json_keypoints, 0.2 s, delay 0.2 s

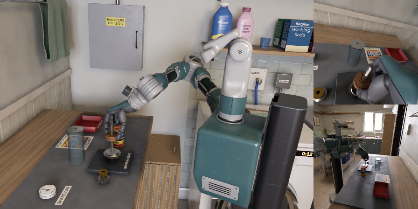R 456 21 130, 2 33 -94, 100 -10 -1, 25, tips 16 18 124, 14 73 125, 7 44 65, -9 40 58, -21 39 53. Base. Camera -74 754 580, 41 -84 -34, -89 -45 5
{"arm": {"points": [453.0, -18.5, 243.0, 433.4, 23.3, 129.9, 478.6, 18.9, 129.6], "thumb": [15.9, 18.4, 124.4], "index": [13.9, 73.4, 125.0], "middle": [6.6, 44.1, 65.4], "ring": [-9.5, 39.9, 58.4], "little": [-20.9, 39.0, 52.9]}, "base": [0.0, 0.0, 0.000]}

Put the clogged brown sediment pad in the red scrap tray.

{"arm": {"points": [453.8, -18.6, 291.8, 441.7, 22.5, 178.7, 472.0, 19.6, 178.4], "thumb": [20.0, 57.5, 110.4], "index": [20.6, 35.7, 110.7], "middle": [6.6, 45.1, 62.9], "ring": [-10.0, 41.3, 56.6], "little": [-20.9, 40.0, 51.4]}, "base": [-0.2, 0.1, 0.000]}
